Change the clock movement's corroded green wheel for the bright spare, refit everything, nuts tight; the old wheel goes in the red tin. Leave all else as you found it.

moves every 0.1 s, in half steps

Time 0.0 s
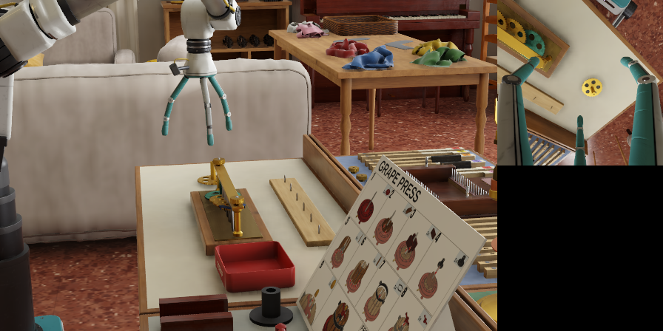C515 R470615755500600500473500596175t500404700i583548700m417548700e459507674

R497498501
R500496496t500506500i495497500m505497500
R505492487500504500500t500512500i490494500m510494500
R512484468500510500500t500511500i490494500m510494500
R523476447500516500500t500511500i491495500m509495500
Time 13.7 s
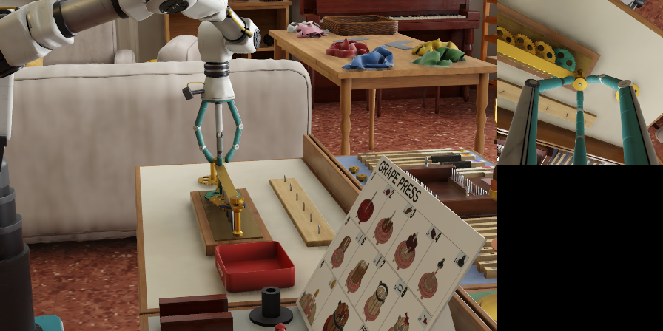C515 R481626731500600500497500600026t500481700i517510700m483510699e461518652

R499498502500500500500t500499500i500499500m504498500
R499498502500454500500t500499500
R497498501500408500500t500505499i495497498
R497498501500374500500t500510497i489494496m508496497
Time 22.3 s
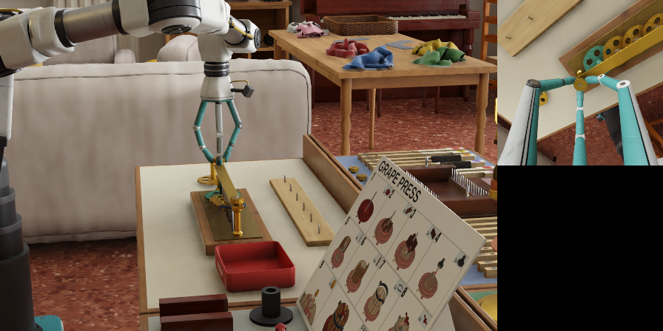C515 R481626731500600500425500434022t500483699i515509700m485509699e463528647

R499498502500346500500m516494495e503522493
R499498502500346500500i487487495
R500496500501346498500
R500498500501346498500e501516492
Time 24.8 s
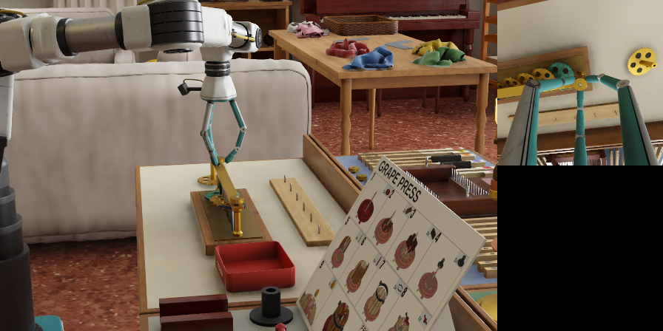C515 R481626731500600500552500585024t500482700i517508700m485509699e464537645

R495498502500556500500t500499500i502501500m499501500
R497498501500596500500t500498500i502501500m499501500e499494497
R497496501500626500500t500496500i504502500m497502500
R497496501498642499500i503502500m496502500
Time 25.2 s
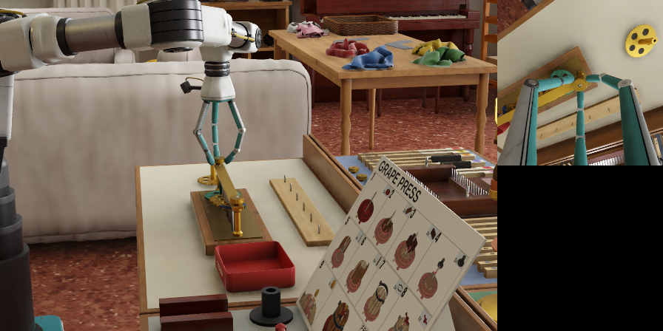C515 R481626731499600500582500558030t500478700i519510700m483511699e464536646

R497496501498648499500i501502500m498501501
R497498501498650499500e498490499
R500498500501650498500m500499500
R500498500501650498500
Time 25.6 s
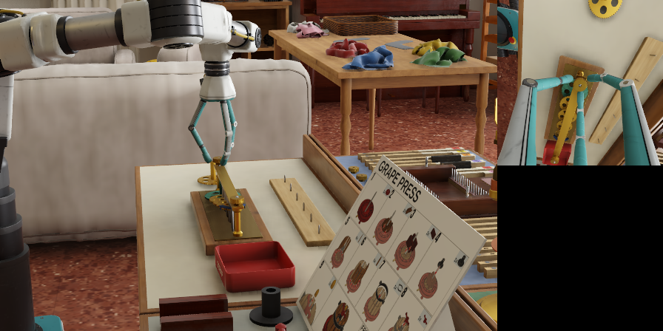C515 R481626731500600500598500482034t500476700i521512700m480512700e464534646

R497498501500652500500e498490499
R497498501500652500500
R497498501500652500500
R497498501500650500500e497484501
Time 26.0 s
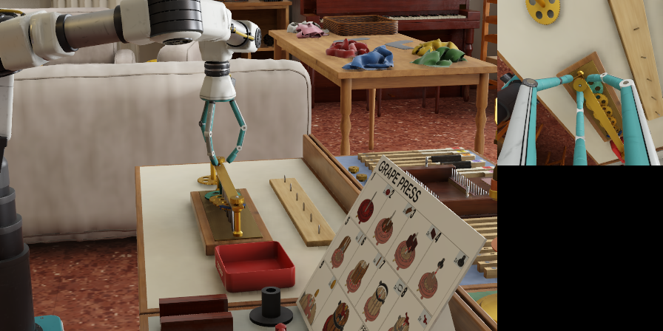C515 R481626731500600500554500416034t500476700i521512700m480511699e464533646

R497498501500650500500
R497496501500650500500
R497498501500652500500
R497498501498652499500
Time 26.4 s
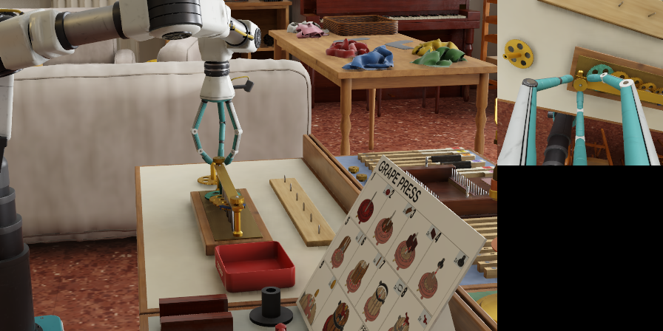C515 R481626731500600501476501403034t500476700i521512700m480511699e464530647

R498498499498652499500e498484506
R497498501498650499500
R497496501500650500500
R497498501500650500500e498484506
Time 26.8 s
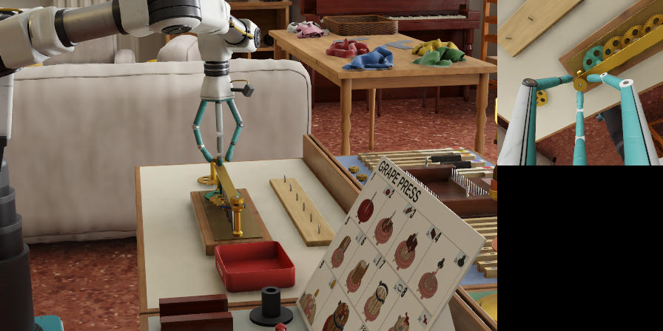C515 R481626731500600500413500450034t500476700i521512700m480511699e463527648

R499498502500652500500
R499498502500652500500
R497496501500652500500
R497496501500652500500e496478509
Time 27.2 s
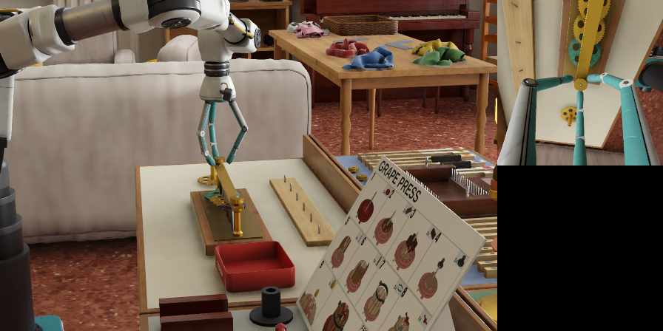C515 R481626731500600500404500529034t500476700i521512700m480511699e463525649

R497498501500650500500
R497498501500650500500
R497498501500650500500
R497498501500644500500t500503500i496498499m502499500
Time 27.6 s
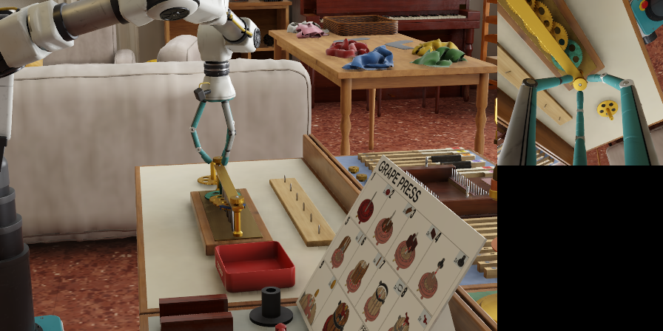C515 R481626731500600500455500590034t500476700i521512700m480511699e462521650

R497498501500610500500t500506500i494497499m504498500
R497498501500568500500m504498500
R497498501500530500500t500506500i496498500m504498500
R497498501500500500500t500500499i501500500m504498500e499498502
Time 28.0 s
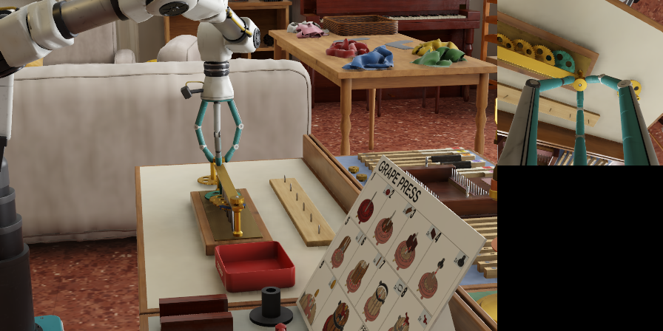C515 R481626731500600500502500600025t500481700i516509700m484509700e462519651

R499498502500452500500t500503499i499499500m501499500
R497498501500406500500t500507498i493496498m506496498
R497498501500374500500t500511497i488494496m510495496
R497498501500358500500t500509497
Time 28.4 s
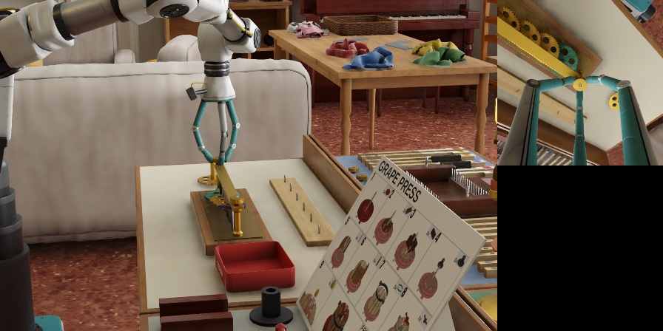C515 R481626731500600500465500594022t500483699i515510699m484507700e462520650

R497496501500352500500i491492496m511497496e505524491
R497496503500348500500
R497496501501346498500
R497496501501346498500
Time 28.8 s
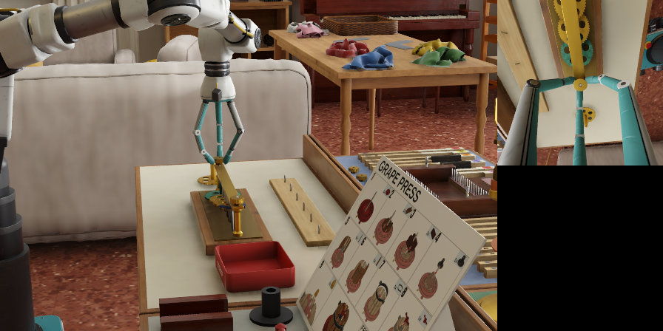C515 R481626731500600500408500540022t500483699i515510699m485508699e463524649

R497496501501346498500e504524491
R497496501498348499500t500507498m511498497
R497496501500348500500
R497496501500348500500e503520493
